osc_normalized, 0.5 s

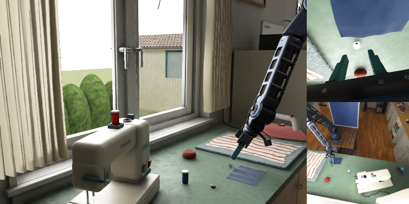R 650 37 62, 46 11 -88, -22 97 0, 47. Camera 134 1222 513, 63 -76 -17, -77 -64 0

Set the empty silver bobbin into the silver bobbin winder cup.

[0.088, 0.016, -0.177, -0.005, 0.007, -0.022, 0.35]
